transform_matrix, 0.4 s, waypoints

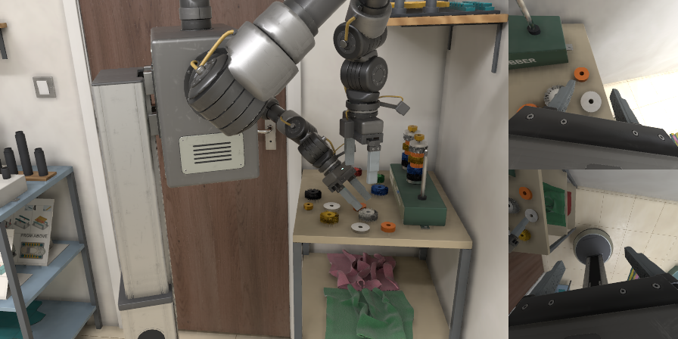R 377 -89 298, 0 0 -100, 0 -100 0, 110. L 504 170 91, 53 -52 -67, -70 -72 0, 65. Base. Camera -36 -998 670, 18 92 -35, 98 -20 -4
right matrix: 1.000 0.000 0.000 0.377 0.000 -1.000 0.000 -0.089 0.000 0.000 -1.000 0.298; gripper: 0.110
left matrix: 0.477 -0.698 0.535 0.504 -0.468 -0.716 -0.517 0.170 0.744 -0.004 -0.668 0.091; gripper: 0.065
base: 0.000 0.000 0.000

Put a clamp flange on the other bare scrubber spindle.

right matrix: 1.000 0.000 0.000 0.377 0.000 -1.000 0.000 -0.088 0.000 0.000 -1.000 0.298
left matrix: 0.479 -0.702 0.528 0.498 -0.469 -0.713 -0.522 0.163 0.742 0.002 -0.670 0.018
